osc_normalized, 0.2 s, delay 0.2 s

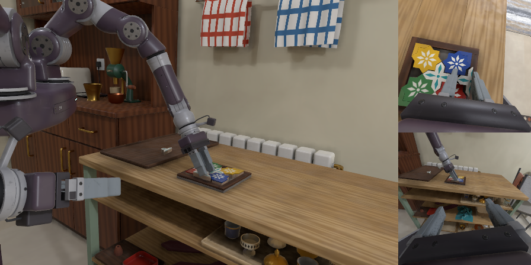R 247 -331 910, 70 66 -26, 71 -64 28, 94. L 538 54 794, 36 -40 -84, -75 -67 0, 33. Base. Camera 324 -826 1120, 20 95 -22, 98 -20 4

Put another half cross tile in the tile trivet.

[0.000, 0.000, 0.000, 0.000, 0.000, 0.000, -1.00, 0.002, 0.004, -0.003, 0.000, 0.000, 0.000, 0.51, 0.000, 0.000, 0.000]
